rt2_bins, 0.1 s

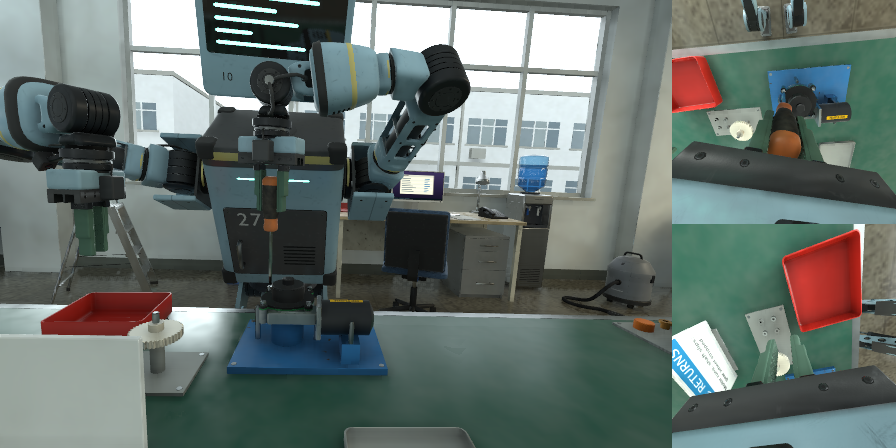R 441 -250 188, 1 0 -100, -100 2 -1, 19. L 363 22 256, 0 0 -100, 31 95 0, 29. Base. Camera 995 108 318, -99 5 -15, 5 100 4

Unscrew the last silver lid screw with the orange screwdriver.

0 128 128 128 128 128 128 211 128 128 128 129 128 83 254 128 128 128
